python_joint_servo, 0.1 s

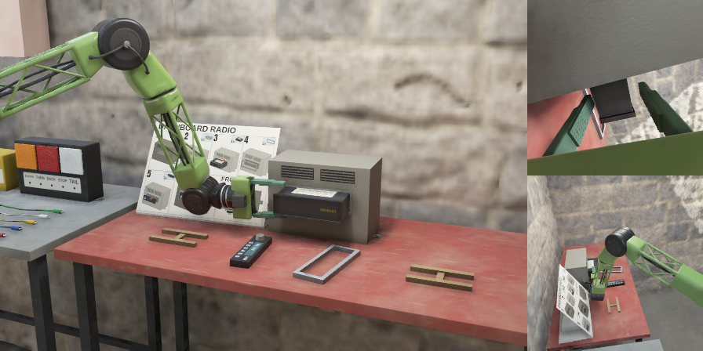R joints 7 64 96 -129 80 75, 1025 -310 112, 54 -84 4, -3 4 100, 76. Torso joints 711. Base. Camera 138 -1453 550, 57 79 -25, 81 -59 -1
arm.servo_j([0.128, 1.109, 1.680, -2.253, 1.388, 1.301])
arm.gripper.move(0.076)
torso.move(0.711)
base.move(0.000, 0.000, 0.000)

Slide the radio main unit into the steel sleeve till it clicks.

arm.servo_j([0.193, 1.080, 1.786, -2.439, 1.389, 1.394])
